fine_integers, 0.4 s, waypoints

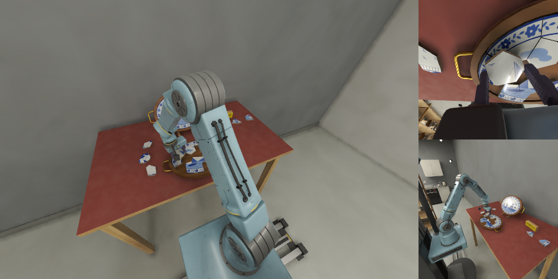R 517 137 58, 0 0 -100, 29 -96 0, 57. Base. Camera 15 152 626, 66 -29 -69, -40 -92 0
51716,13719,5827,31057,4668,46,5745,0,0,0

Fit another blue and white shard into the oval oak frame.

50435,10257,5075,31272,-1983,-2,5470,-1,9,0
